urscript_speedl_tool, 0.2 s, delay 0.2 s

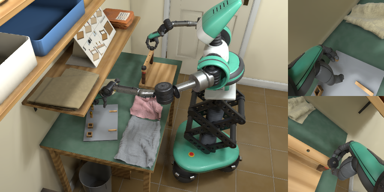R 66 1112 1757, -2 100 -1, -96 -1 28, 25, tips 11 25 124, 25 66 126, 5 65 124, -10 43 56, -22 42 51. L -273 1220 1255, 0 100 0, 87 0 -49, 47, tips 15 -16 125, 23 -77 125, 6 -78 125, -10 -40 66, -21 -39 60. Base. Camera 1286, 0 67 74, 100 0 0

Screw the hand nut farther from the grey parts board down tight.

speedl(in_tool([-0.002, -0.003, -0.002, -0.01, 0.00, 0.24]), a=5) # right
rq_move(228) # right
set_thumb([0.000, 0.000, 0.000]) # right
set_index([0.000, 0.000, 0.000]) # right
set_middle([0.000, 0.000, 0.000]) # right
set_ring([0.000, 0.000, 0.000]) # right
set_little([0.000, 0.000, 0.000]) # right
speedl(in_tool([0.000, 0.000, 0.000, 0.00, 0.00, 0.00]), a=5) # left
rq_move(129) # left
set_thumb([0.000, 0.000, 0.000]) # left
set_index([0.000, 0.000, 0.000]) # left
set_middle([0.000, 0.000, 0.000]) # left
set_ring([0.000, 0.000, 0.000]) # left
set_little([0.000, 0.000, 0.000]) # left
set_base([0.000, 0.000, 0.00])
